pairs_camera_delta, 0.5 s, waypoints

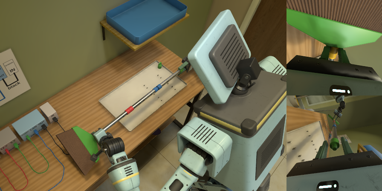R 221 -151 1513, -70 54 -47, 12 -55 -82, 43. L -235 202 1214, -54 -7 84, -43 -84 -34, 26. Base. Camera 1285, 6 -58 -81

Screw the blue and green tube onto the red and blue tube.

R: position x=+1 y=+1 z=-2 rotation rx=+30.7 ry=-23.6 rz=+20.3 grip=-19 | L: position x=+1 y=-1 z=-1 rotation rx=+0.6 ry=+0.4 rz=-0.2 grip=-26 | base forward=+0 left=+0 turn_left=+0.0
